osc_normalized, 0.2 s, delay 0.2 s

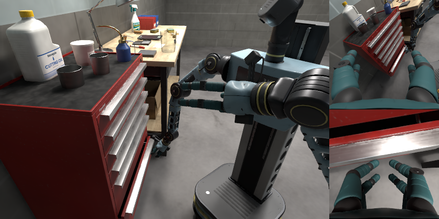R 244 -524 326, 31 -43 -85, -82 -58 0, 20, tips 19 -18 131, 19 18 131, -19 18 131, -19 -18 131. L 472 59 1078, 0 -92 -39, -91 17 -39, 112, tips 19 66 131, 19 -66 131, -19 -66 131, -19 66 131. Camera 800 333 1302, -51 -69 -52, -80 60 0

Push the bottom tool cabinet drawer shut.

[0.039, -0.038, -0.001, 0.000, 0.000, 0.000, 0.62, 0.000, 0.000, 0.000, 0.000, 0.000, 0.000, 0.000, 0.000, 0.000, 0.000, 0.000, 0.000, 0.000, 0.000, 0.000, 0.000, 0.000, 0.000, -1.00, 0.000, 0.000, 0.000, 0.000, 0.000, 0.000, 0.000, 0.000, 0.000, 0.000, 0.000, 0.000]
